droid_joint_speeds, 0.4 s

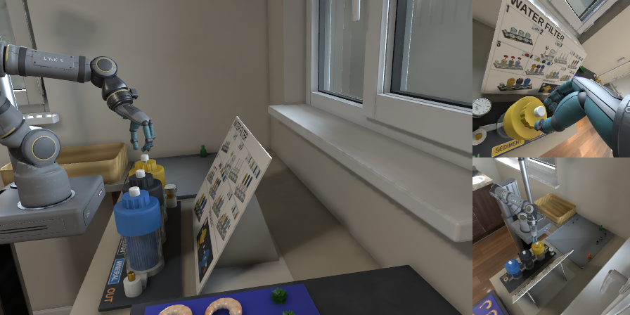R joints -45 -38 -41 134 -60 62 73, 364 -108 220, 0 0 -100, 71 -71 0, 28, tips 11 7 105, 18 49 105, 4 48 103. Torso joints 502. Base. Camera 484 -1009 449, 12 95 -29, 99 -14 -5

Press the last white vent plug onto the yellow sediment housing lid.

[0.00, 0.00, 0.00, 0.00, 0.00, 0.00, 0.00, 0.85, 0.000, 0.000, 0.000, -0.004, -0.031, -0.027, 0.000, -0.043, -0.050, 0.000, 0.000, 0.000, 0.000]
